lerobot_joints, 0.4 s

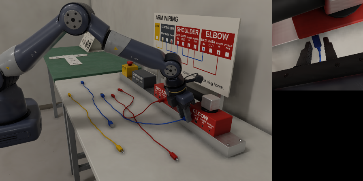R joints 30 64 47 12 52 -36, 673 -308 65, 35 -1 -94, -1 -100 0, 29. Torso joints 529. Base. Camera 172 -921 467, 40 84 -36, 90 -43 0
{"j1.pos": 29.9, "j2.pos": 63.5, "j3.pos": 47.4, "j4.pos": 12.4, "j5.pos": 51.6, "j6.pos": -35.9, "grip.pos": 26, "t1.pos": 529.3, "forward.pos": 0.0, "left.pos": 0.0, "turn_left.pos": 0.0}

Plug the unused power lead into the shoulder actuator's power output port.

{"j1.pos": 30.0, "j2.pos": 59.6, "j3.pos": 51.7, "j4.pos": 13.0, "j5.pos": 51.7, "j6.pos": -37.9, "grip.pos": 26, "t1.pos": 529.3, "forward.pos": 0.1, "left.pos": 0.0, "turn_left.pos": 0.0}
